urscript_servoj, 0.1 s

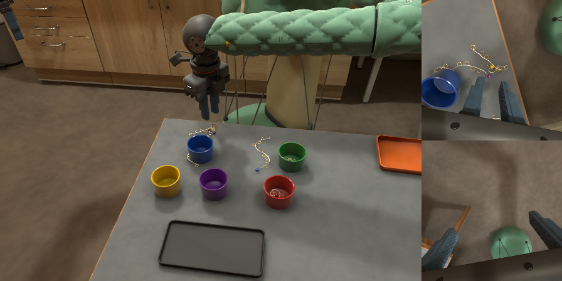R joints 101 16 -87 74 -82 98 -121, 887 49 253, 0 0 -100, 0 -100 0, 110. L joints -48 98 44 131 91 -84 -27, 538 444 68, -1 1 -100, -96 -28 0, 24. Torso joints 538. Camera 861 1087 634, -33 -66 -68, -87 50 -7
servoj([1.7613, 0.2825, -1.5184, 1.2935, -1.4271, 1.7168, -2.1155]) # right
rq_move(0) # right
servoj([-0.8301, 1.7063, 0.7756, 2.2897, 1.5901, -1.4715, -0.4738]) # left
rq_move(200) # left
set_torso([0.538])

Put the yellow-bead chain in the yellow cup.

servoj([1.7624, 0.2824, -1.5179, 1.2959, -1.4268, 1.7171, -2.1128]) # right
servoj([-0.8064, 1.7333, 0.7274, 2.2891, 1.5879, -1.4282, -0.4775]) # left
